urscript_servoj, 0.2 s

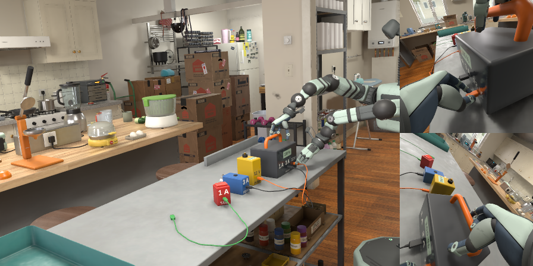R joints 113 -1 51 45 53 -11 -12, 707 -76 161, 10 18 -98, 94 -34 4, 43, tips 12 1 104, 13 78 105, 5 36 62, -9 34 56. L joints 93 4 74 73 53 37 24, 634 -40 36, 34 -50 -79, -80 -60 4, 0, tips 13 -32 103, 13 -49 105, 5 -37 53, -8 -36 46. Torso joints 691. Base. Camera 1583 1511 573, -29 -94 -20, -95 31 -7
servoj([1.9742, -0.0181, 0.8936, 0.7809, 0.9228, -0.1834, -0.2090]) # right
rq_move(119) # right
set_thumb([0.012, 0.001, 0.104]) # right
set_index([0.013, 0.078, 0.105]) # right
set_middle([0.005, 0.036, 0.062]) # right
set_ring([-0.009, 0.034, 0.056]) # right
servoj([1.6201, 0.0766, 1.2834, 1.2778, 0.9255, 0.6425, 0.4175]) # left
rq_move(255) # left
set_thumb([0.013, -0.032, 0.103]) # left
set_index([0.013, -0.049, 0.105]) # left
set_middle([0.005, -0.037, 0.053]) # left
set_ring([-0.008, -0.036, 0.046]) # left
set_torso([0.691])
set_base([0.000, 0.000, 0.0000])

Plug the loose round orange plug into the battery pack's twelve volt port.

servoj([1.9273, -0.0308, 0.8829, 0.7449, 0.9054, -0.2161, -0.2219]) # right
rq_move(125) # right
set_index([0.015, 0.072, 0.106]) # right
set_middle([0.004, 0.039, 0.070]) # right
servoj([1.6214, 0.0821, 1.2812, 1.2770, 0.9166, 0.6328, 0.4091]) # left
set_thumb([0.020, -0.065, 0.083]) # left
set_index([0.022, -0.013, 0.080]) # left
set_middle([0.005, -0.038, 0.053]) # left
set_torso([0.689])
set_base([0.000, 0.000, -0.0002])
